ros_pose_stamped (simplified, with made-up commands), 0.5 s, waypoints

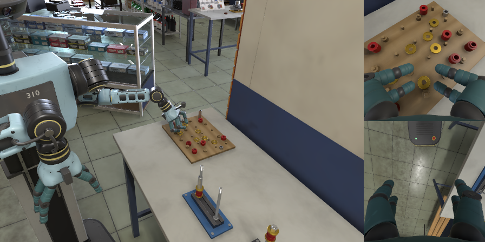R 412 -8 292, 0 0 -100, 0 100 0, 112, tips 19 -66 131, 19 66 131, -19 66 131, -19 -66 131. L 142 627 46, 51 37 -78, 59 -80 0, 33, tips 19 24 109, 19 -25 110, -19 -24 109, -19 25 109. Base. Camera 883 -94 802, -60 57 -57, 67 74 3
right_pose: {position: {x: 0.4118, y: -0.0081, z: 0.2921}, orientation: {x: 0.000, y: -1.000, z: 0.001, w: 0.001}}
right_gripper: {position: 0.1117}
right_thumb: {thumb_x: 0.0186, thumb_y: -0.0658, thumb_z: 0.1312}
right_index: {index_x: 0.0186, index_y: 0.0657, index_z: 0.1312}
right_middle: {middle_x: -0.0186, middle_y: 0.0657, middle_z: 0.1312}
right_ring: {ring_x: -0.0186, ring_y: -0.0657, ring_z: 0.1312}
left_pose: {position: {x: 0.1415, y: 0.6269, z: 0.0465}, orientation: {x: -0.895, y: -0.295, z: -0.317, w: 0.104}}
left_gripper: {position: 0.0327}
left_thumb: {thumb_x: 0.0186, thumb_y: 0.0244, thumb_z: 0.1088}
left_index: {index_x: 0.0186, index_y: -0.0245, index_z: 0.1095}
left_middle: {middle_x: -0.0186, middle_y: -0.0244, middle_z: 0.1093}
left_ring: {ring_x: -0.0186, ring_y: 0.0246, ring_z: 0.1093}
base: {forward: 0.0000, left: 0.0000, turn_left: 0.000}

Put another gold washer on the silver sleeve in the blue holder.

right_pose: {position: {x: 0.4118, y: -0.0080, z: 0.2921}, orientation: {x: 0.000, y: -1.000, z: 0.001, w: 0.001}}
left_pose: {position: {x: 0.1414, y: 0.6267, z: 0.0208}, orientation: {x: -0.895, y: -0.295, z: -0.317, w: 0.104}}
left_gripper: {position: 0.0099}
left_thumb: {thumb_x: 0.0186, thumb_y: 0.0149, thumb_z: 0.1088}
left_index: {index_x: 0.0186, index_y: -0.0153, index_z: 0.1091}
left_middle: {middle_x: -0.0186, middle_y: -0.0149, middle_z: 0.1089}
left_ring: {ring_x: -0.0186, ring_y: 0.0152, ring_z: 0.1088}
base: {forward: 0.0000, left: 0.0001, turn_left: 0.000}
